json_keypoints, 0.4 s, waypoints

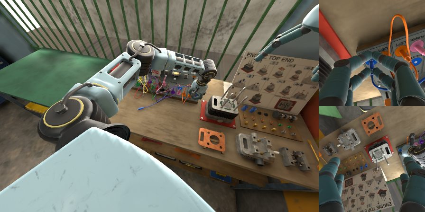R 546 -26 1227, 0 0 -100, 0 100 0, 112, tips 19 -66 131, 19 66 131, -19 66 131, -19 -66 131. L 598 195 884, 17 9 -98, -10 99 8, 0, tips 18 6 130, 19 -6 131, -19 -8 131, -19 9 131. Base. Head 43 54. Camera 106 50 1399, 43 40 -81, 68 -74 0
{"right": {"points": [545.9, -25.5, 1346.7, 545.9, -91.5, 1226.8, 545.9, 40.2, 1226.6], "thumb": [18.6, -65.8, 131.2], "index": [18.6, 65.7, 131.2], "middle": [-18.6, 65.7, 131.2], "ring": [-18.6, -65.7, 131.2]}, "left": {"points": [577.8, 183.8, 1001.6, 597.3, 204.6, 884.7, 599.2, 184.8, 883.2], "thumb": [18.4, 6.2, 130.3], "index": [18.6, -5.8, 130.6], "middle": [-18.6, -8.1, 130.6], "ring": [-18.6, 8.7, 131.1]}, "base": [0.0, 0.0, 0.000], "head": [0.744, 0.938]}

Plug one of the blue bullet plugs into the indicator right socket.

{"right": {"points": [547.8, -25.2, 1345.9, 547.6, -91.4, 1226.1, 547.6, 40.3, 1225.8]}, "left": {"points": [599.8, 187.7, 1000.9, 599.6, 206.0, 881.9, 601.6, 186.2, 880.5], "thumb": [18.4, 2.2, 129.3], "index": [18.6, 0.2, 127.6], "middle": [-18.6, -0.4, 128.0], "ring": [-18.6, 0.4, 128.3]}}
